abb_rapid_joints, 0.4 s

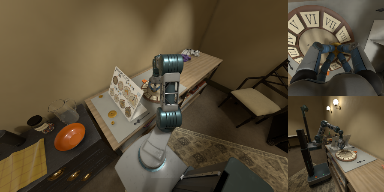R joints 71 -35 24 100 0 56 -79, 432 -391 937, 0 1 -100, 74 68 0, 19, tips 0 -18 157, 18 0 157, 0 20 157, -19 0 157. Torso joints 590. Base. Head -41 48. Camera -1 111 1566, 51 -43 -74, -65 -76 0
MoveAbsJ [71.2,-34.8,24.2,100.4,-0.4,55.6,-78.7], vmax, fine, tool0;
g_MoveTo 18.6;
Set_thumb [0.0,-17.9,156.8];
Set_index [18.4,0.0,156.9];
Set_middle [0.0,19.7,156.8];
Set_ring [-19.2,0.0,156.9];
Set_torso [590.1];
Set_base [0.0,0.0,0.0];
Set_head [-40.6,48.0];

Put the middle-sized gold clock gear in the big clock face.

MoveAbsJ [71.7,-32.4,32.6,98.1,0.0,49.1,-81.9], vmax, fine, tool0;
g_MoveTo 3.7;
Set_thumb [0.0,-10.9,153.5];
Set_index [7.3,0.0,151.5];
Set_middle [0.0,8.6,151.5];
Set_ring [-8.1,0.0,151.5];
Set_base [0.1,0.0,0.0];
